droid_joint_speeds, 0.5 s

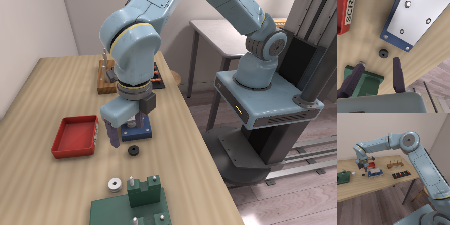R joints -7 51 44 75 -59 81 -100, 591 308 70, 1 -1 -100, -75 -66 0, 65. Torso joints 411. Base. Camera 609 643 384, -20 -74 -64, -97 23 4

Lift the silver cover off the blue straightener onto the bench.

[0.27, -0.26, -0.05, 0.45, 0.21, -0.28, 1.08, 0.10, 0.000, 0.000, 0.000, 0.000]
